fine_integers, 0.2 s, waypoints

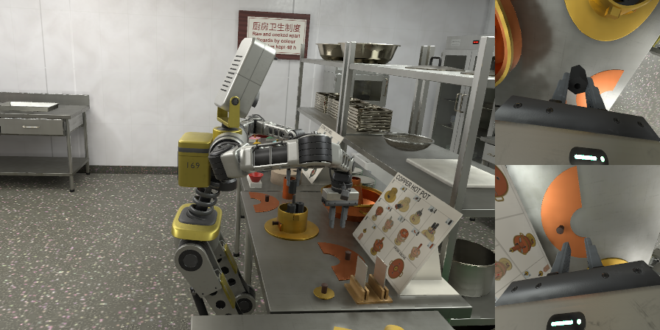R 428 -140 136, 0 0 -100, -99 -16 0, 28. L 319 286 136, 0 0 -100, -99 -13 0, 30. Base. Camera 110 -1441 690, 0 96 -27, 100 1 5
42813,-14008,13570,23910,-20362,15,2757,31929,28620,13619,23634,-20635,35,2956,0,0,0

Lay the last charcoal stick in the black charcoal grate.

42822,-14021,13539,23913,-20361,11,2757,31008,23654,15319,25274,-18615,-95,1955,-16,-1,1
